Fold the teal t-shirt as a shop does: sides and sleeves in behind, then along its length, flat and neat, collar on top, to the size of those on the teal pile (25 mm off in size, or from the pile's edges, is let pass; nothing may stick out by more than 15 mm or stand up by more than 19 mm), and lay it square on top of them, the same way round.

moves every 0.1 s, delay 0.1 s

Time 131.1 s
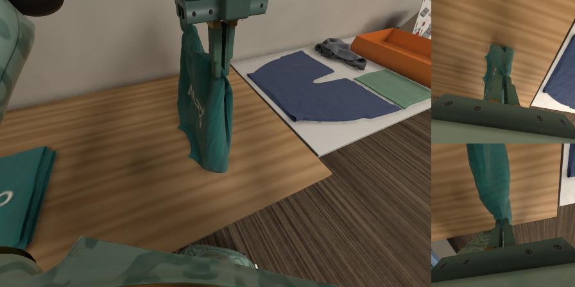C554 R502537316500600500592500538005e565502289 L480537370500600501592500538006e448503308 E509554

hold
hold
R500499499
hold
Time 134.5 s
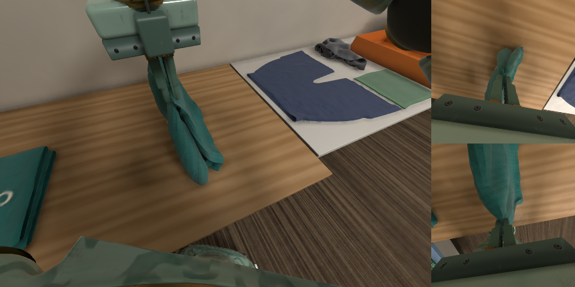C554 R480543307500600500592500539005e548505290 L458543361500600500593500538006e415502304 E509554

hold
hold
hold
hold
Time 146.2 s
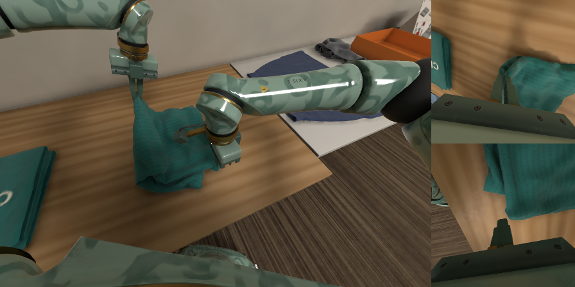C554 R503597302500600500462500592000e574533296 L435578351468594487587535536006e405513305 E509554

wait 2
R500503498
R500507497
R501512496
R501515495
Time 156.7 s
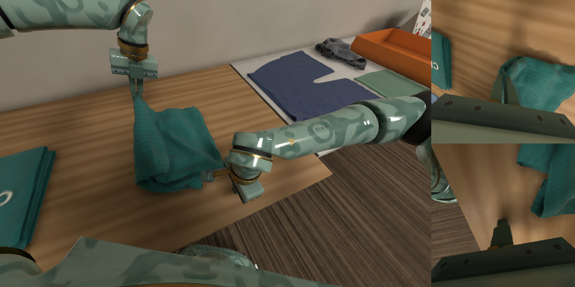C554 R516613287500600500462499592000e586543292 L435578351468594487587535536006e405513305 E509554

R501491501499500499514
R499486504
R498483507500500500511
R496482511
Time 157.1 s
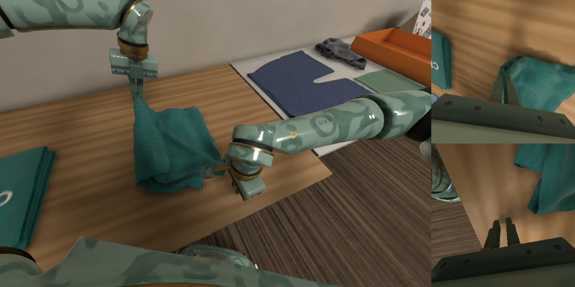C554 R515609288500600499462501592025e586541292 L435578351468594487587535536006e405513305 E509554

R493483514500500499510
R490485518
R487488520500500500510
R486491522
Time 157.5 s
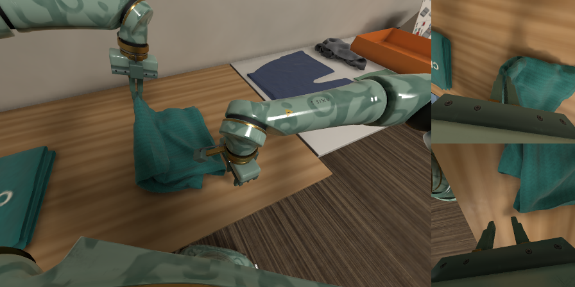C554 R512602295501600499462501592045e583535293 L435578351468594487587535536006e405513305 E509554

R485494523500500500503
R484499524
R485503524
R487507520
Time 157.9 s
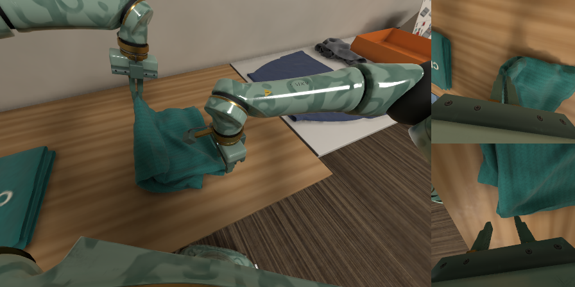C554 R506601305501600499462502592048e576534295 L435578351468594487587535536006e405513305 E509554

R490511514
R494515507
R497518503501500501503
R499517500
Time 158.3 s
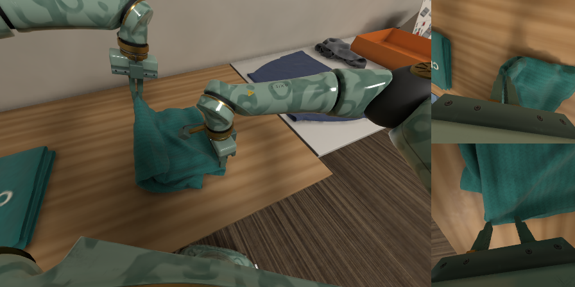C554 R502606311501600499462501592049e571536296 L435578351468594487587535536006e405513305 E509554

R500513499
R500506500
R500502499500500500497
hold
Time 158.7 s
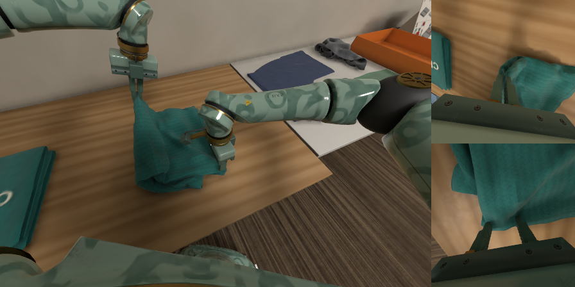C554 R502611311500600500462501592051e570540296 L435578351468594487587535536006e405513305 E509554

hold
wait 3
R500499500500500500503
hold
R500499500500500500497
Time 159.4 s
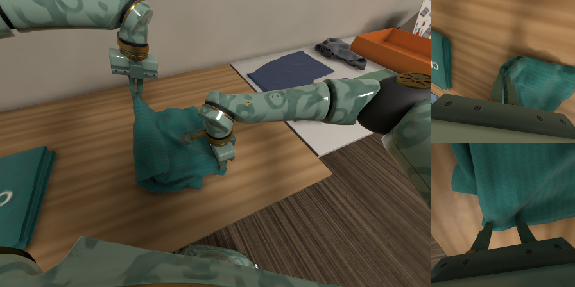C554 R502611311500600499462501592051e570540296 L435578351468594487587535536006e405513305 E509554

hold
R500500499
hold
hold
R500496500
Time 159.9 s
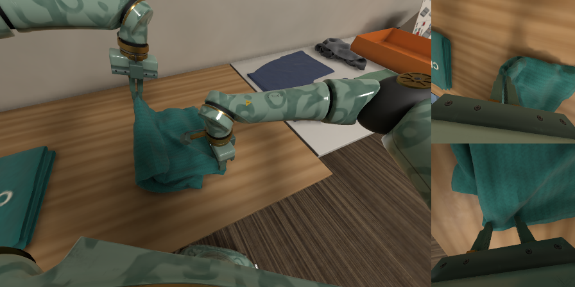C554 R502611311500600499462501592048e570540296 L435578351468594487587535536006e405513305 E509554

R500493501501500500497
R499493503
R498496504
R498501504
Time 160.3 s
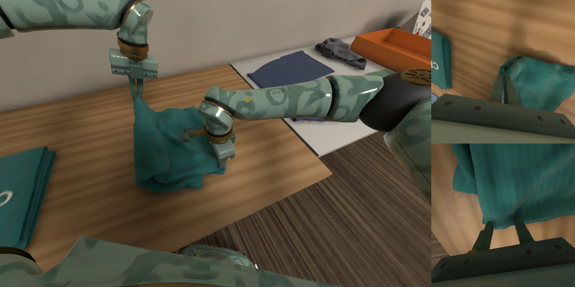C554 R502609312500600500462500592045e570539296 L435578351468594487587535536006e405513305 E509554

R498504504
R499506502
R500506500
hold
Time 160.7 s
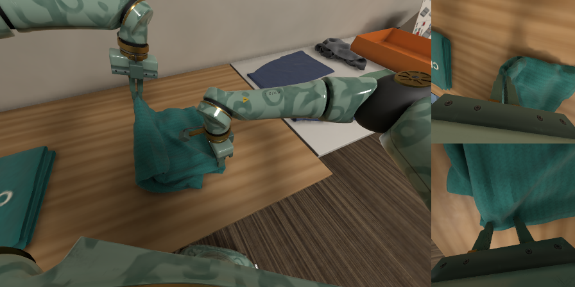C554 R501611313501600500462500592045e569540297 L435578351468594487587535536006e405513305 E509554

R500501499500500500497
R500500500500500500496
hold
R500500500500500500503
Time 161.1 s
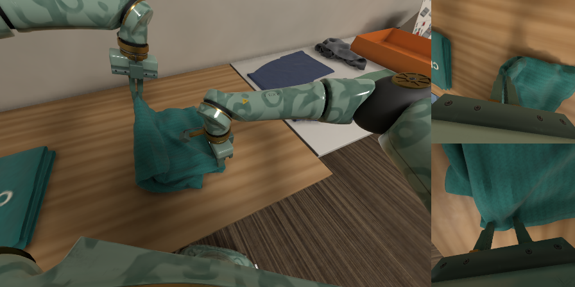C554 R501611313501600500462500592041e569540297 L435578351468594487587535536006e405513305 E509554

R500500499
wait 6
R500501500
R500502500
R500502499
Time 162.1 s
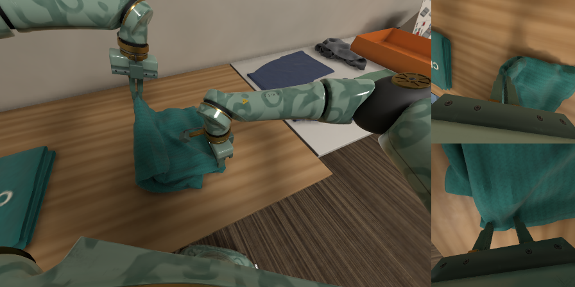C554 R501611313501600500462501592044e569540297 L435578351468594487587535536006e405513305 E509554

R500502499
hold
R500503499501500500494
hold
R501502500
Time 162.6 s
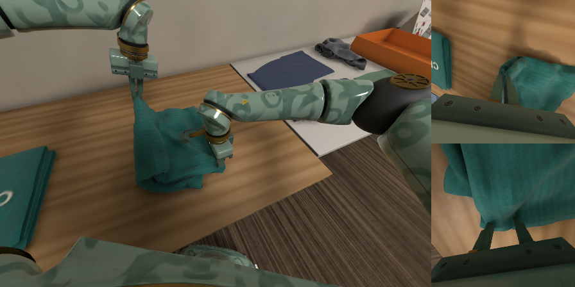C554 R501612313501600500462500592038e569541297 L435578351468594487587535536006e405513305 E509554

hold
R500502500500500500494
R500503500
hold
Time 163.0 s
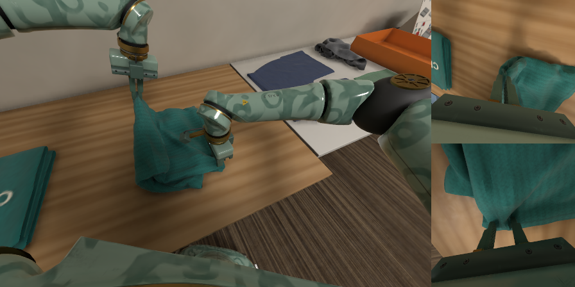C554 R501612313501600500462501592032e569541297 L435578351468594487587535536006e405513305 E509554

hold
R500502500501500500493
hold
hold
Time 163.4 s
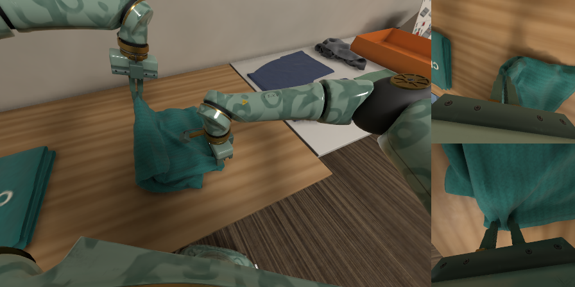C554 R501612313501600500462501592026e569541297 L435578351468594487587535536006e405513305 E509554

hold
R500503500501500500493
hold
R500502500500500500497
hold
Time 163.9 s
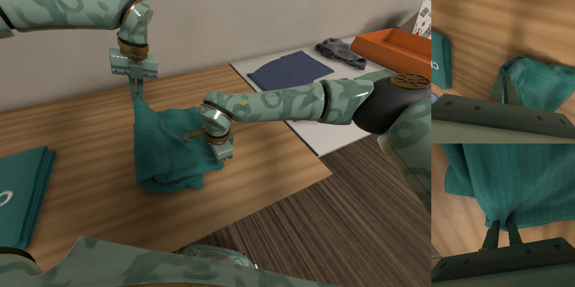C554 R501612313501600500462500592019e569541297 L435578351468594487587535536006e405513305 E509554

R500503501500501500494
hold
R501502500501500500500
hold
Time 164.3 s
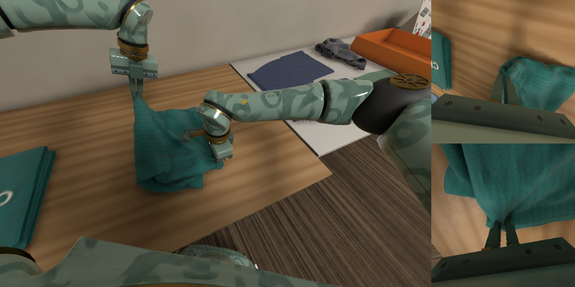C554 R501612313501600499462501593012e569541297 L435578351468594487587535536006e405513305 E509554

R500503500501500500494
R500503500500500500494
hold
hold
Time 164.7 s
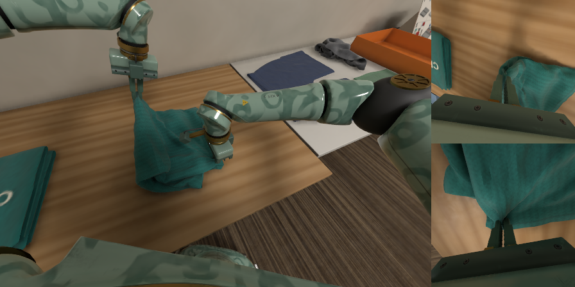C554 R501612313500600500462500593006e569541297 L435578351468594487587535536006e405513305 E509554

hold
R500502500501500500490
hold
R500503500
hold
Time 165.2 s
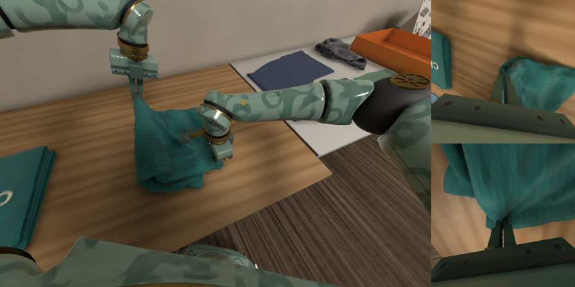C554 R501612313500600500462500592005e569541297 L435578351468594487587535536006e405513305 E509554

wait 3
R501498500
R502494500
R502488501501500501500 L499498500
R502483501 L499497499501500499500
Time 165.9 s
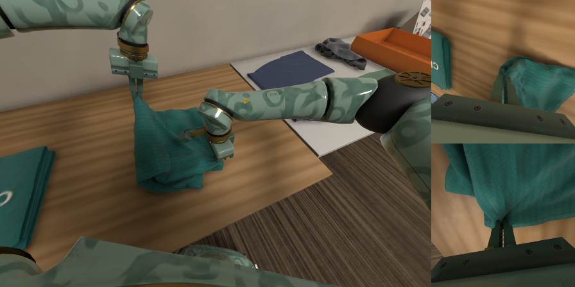C554 R502610313500600500462500592005e570540296 L435578351468594487587535536006e405513304 E509554

R502478500501500501500 L499497499
R502474501502500500500 L499496499501500499500
R502470501502500500500 L498495499
R501466501502500501500 L498494498500500499500
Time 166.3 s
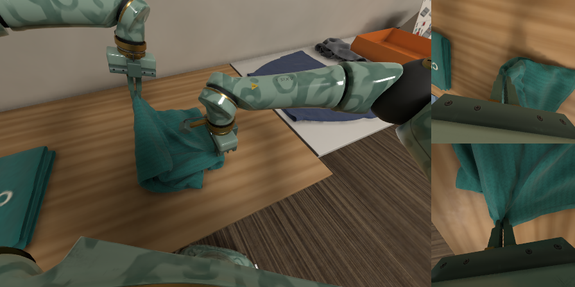C554 R503600314499600503462497592005e572534296 L434576351470594488587533537006e404513304 E509554

R501462501502500501500 L497493498500501498500
R501458501502500501500 L497491498501501498500
R500458500502500501500 L497490498
R500457500503500501500 L497490498501500499500
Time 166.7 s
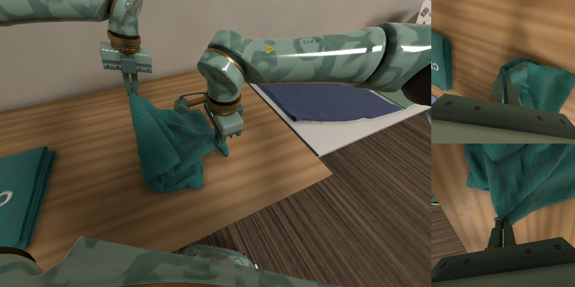C554 R503584315497600506462493592005e574524295 L433573350472595489588530536006e402511302 E509554

R499456500503500501500 L496489498501500498500
R497454500503500501500 L495486497501500497500
R494453499503500502500 L495483497501500497500
R492452498503500502500 L495482497501500497500
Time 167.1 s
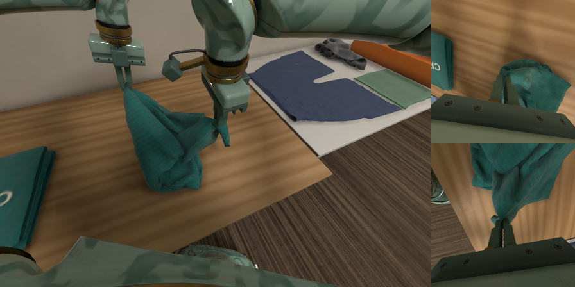C554 R502564315496599510462489592005e574513292 L431568350475596490589527537006e399509300 E509554

R491453498503500501500 L495481497501500497500
R490452498504500501500e489475490 L494479497501500497500
R488451497504500501500e487477490 L493477496501500497500
R487452497504500501500e484475488 L493477496501500497500
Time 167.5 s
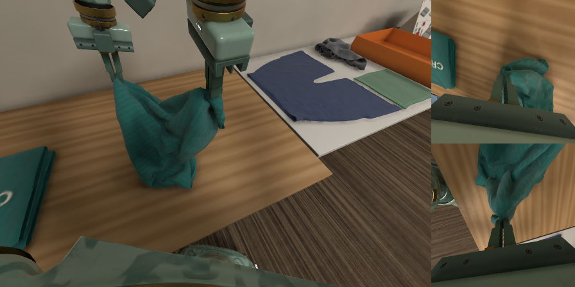C554 R498544314493599515462483591005e571501287 L429560349480598492590522537006e396506296 E509554

R487453497504501502500 L493477496501500497500
R486454496503500502500 L493478497501500498500
R486455497503500502500 L494478497501500498500
R487457497504500502500 L494479497501500497500
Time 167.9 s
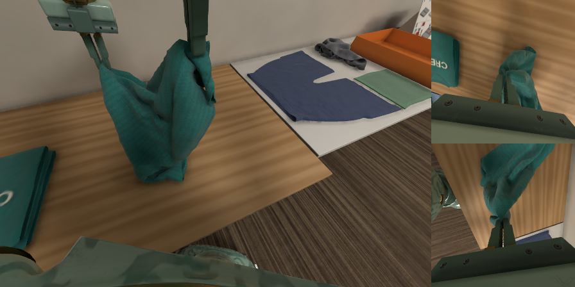C554 R492524313491598520463478590005e564491282 L426550348483598493591518538006e394503292 E509554

R487458496504501504500 L494479496501500497500
R486458496504501506500 L493479496502500497500
R485460497504501508500 L493481496502500497500
R484461496504501509500 L493482497501500497500
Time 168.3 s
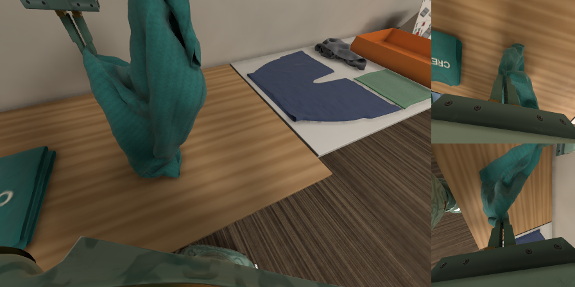C554 R486505312485596525465471589005e556482275 L423542346488599496592513538006e392500289 E509554

R484461496504501509500 L494481497501500497500
R484462496504501509500 L494481496501500497500
R483462496504501509500 L493481496501500497500
R483463495504501509500 L493481496501500497500
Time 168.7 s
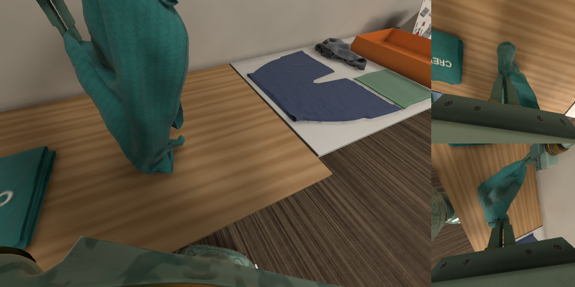C554 R479489310473591530471462588005e550478269 L420534345493600497592508538006e391497285 E509554

R483466495504501508500 L494483497501500497500
R484468496503501508500 L494484497501500497500e497500496
R486473497503501507500 L494486497502500498500e497500497
R488476497503501506500 L495488497501500498500e498498496
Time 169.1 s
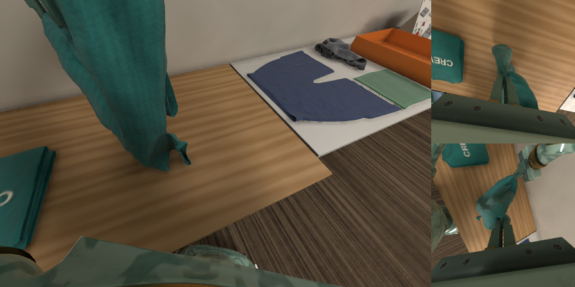C554 R472475308463586535477455587005e540475263 L417527344497600499592503538006e390496283 E509554

R490480497503501505500 L496489497
R491483497502500504500 L497491498501500499500
R493487498501500504500 L498493498501500499500
R494490498502501503500e479505490 L498494499
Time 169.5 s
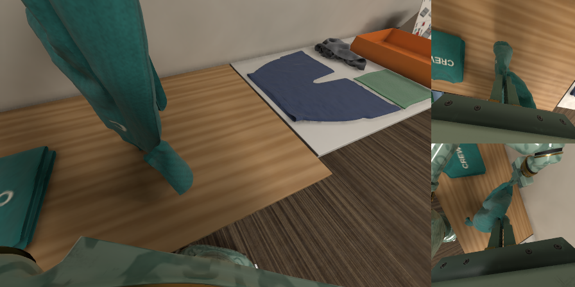C554 R468467307458582538480451585005e530475257 L416523343499600500592501539006e389495281 E509554

Re485504493 L499496499500500499500
hold
hold
hold
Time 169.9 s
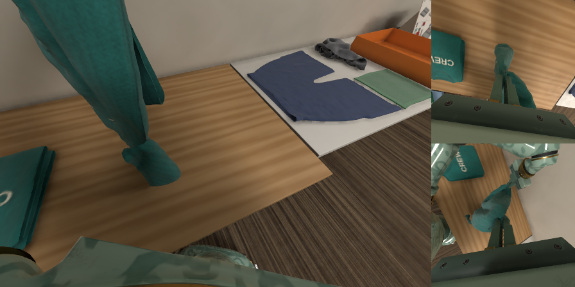C554 R467465307457581539482450585005e525476254 L415521343500600500592500539006e389494281 E509554

hold
hold
hold
hold
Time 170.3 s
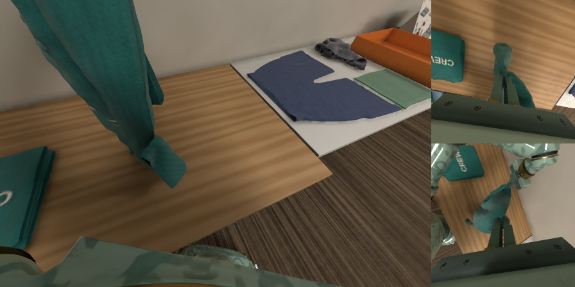C554 R467465307457581539482450585005e525476254 L415521343500600500592500539006e389494281 E509554

hold
hold
hold
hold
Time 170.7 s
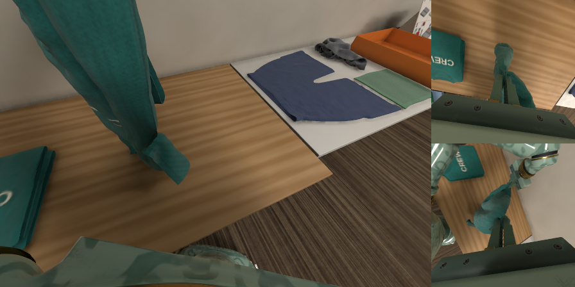C554 R467465307457581539482450585005e525476254 L415521343500600500592500539006e389494281 E509554

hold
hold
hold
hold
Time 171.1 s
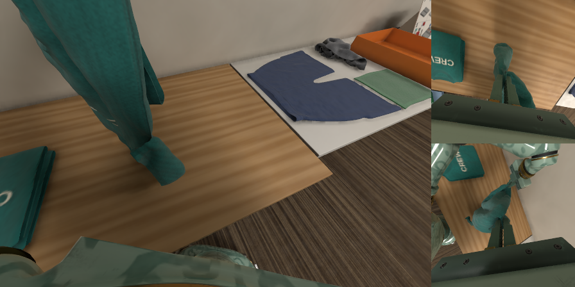C554 R467465307457581539482450585005e525476254 L415521343500600500592500539006e389494281 E509554

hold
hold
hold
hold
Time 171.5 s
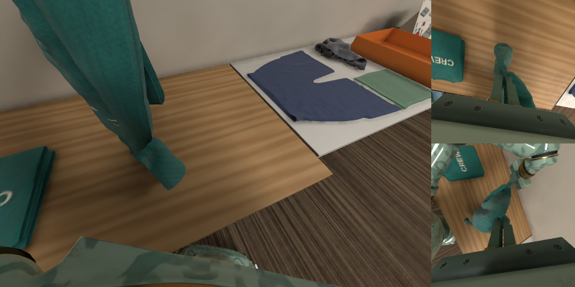C554 R467465307457581539482450585005e525476254 L415521343500600500592500539006e389494281 E509554

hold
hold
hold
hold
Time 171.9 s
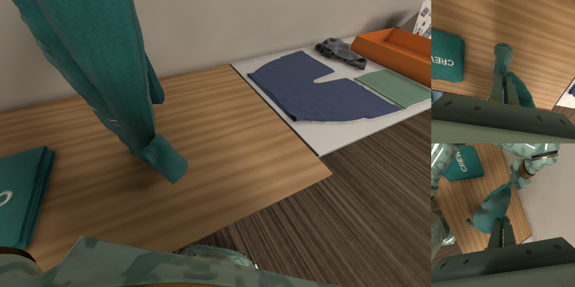C554 R467465307457581539482450585005e525476254 L415521343500600500592500539006e389494281 E509554

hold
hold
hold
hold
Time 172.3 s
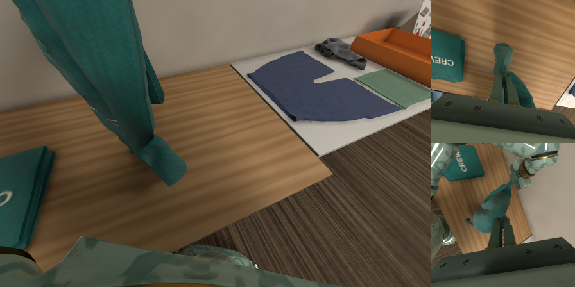C554 R467465307457581539482450585005e525476254 L415521343500600500592500539006e389494281 E509554

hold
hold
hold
R503501501500500500500e513496506 L502502500
R506504502e527493512 L504504501
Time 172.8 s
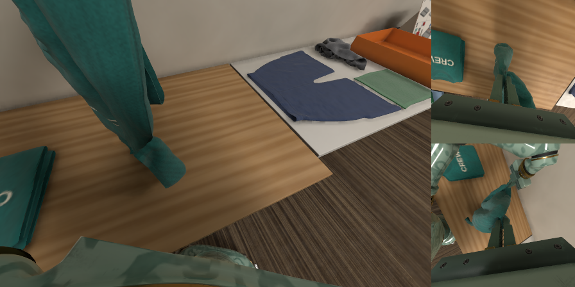C554 R467465307457581539482450585005e525476254 L415521343500600500592500539006e389494281 E509554

R511508503500500499500e535494516 L506507502
R514511504501499499500e536497517 L507508502
R516514505501499499500e536500517 L508511502
R519518506501500498500e536503517 L511514503
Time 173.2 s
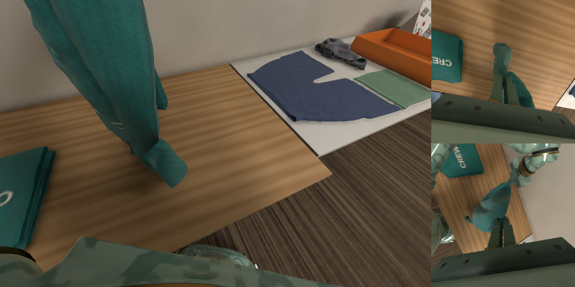C554 R471469309458582539481450584005e538474260 L417525344500600500592500539006e389496282 E509554

R522521507 L513516504500501500500
R524523508500500497500 L514518505
R525525508500499496500 L516519506500500499500
R524526508499499496500 L517519506
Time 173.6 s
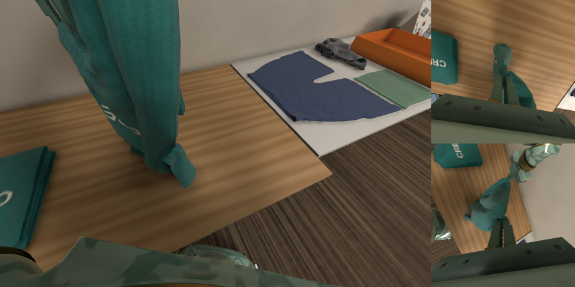C554 R479478312460583540480449584005e554476268 L422532346500600500593500538006e389499285 E509554

R524527508499500496500 L517519506501500499500
R524526508499500496500 L517519506501500499500
R523526508499499496500 L517519506
R523527508499499496500 L518519507501500498500
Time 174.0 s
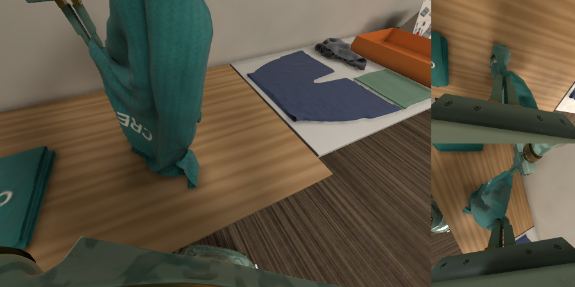C554 R490489316465585539476452584005e566481272 L430540349501600501593499538006e390503290 E509554

R523527508499500496500 L518519507
R522526508500500496500 L518519507
R522526508500500496500 L518519507500500499500
R523527508499500496500 L518519507501500498500
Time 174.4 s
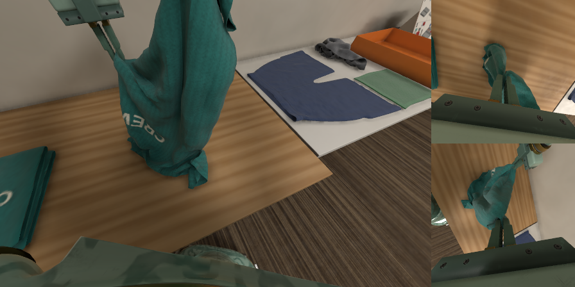C554 R499501320470587538473454584005e576486275 L437549352502600501592497538006e393508294 E509554

R524527509499500497500 L519520507
R524527509499499496500 L519520508
R524526509499499496500 L519519508501500499500
R524526509499500496500 L519519508501500498500
